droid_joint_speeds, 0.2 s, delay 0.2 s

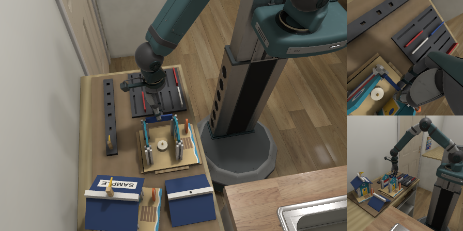R joints 74 46 95 45 102, 230 -496 1013, 58 11 -81, -81 0 -58, 6, tips 15 35 125, 21 56 126, 4 56 125. Torso joints 807. Base. Camera 716 -542 1741, -54 11 -83, 19 98 1

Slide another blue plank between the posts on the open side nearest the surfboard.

[0.00, 0.00, 0.00, 0.00, 0.00, 1.00, 0.000, 0.000, 0.000, 0.000, 0.000, 0.000, 0.000, 0.000, 0.000, 0.000, 0.000, 0.000, 0.00]
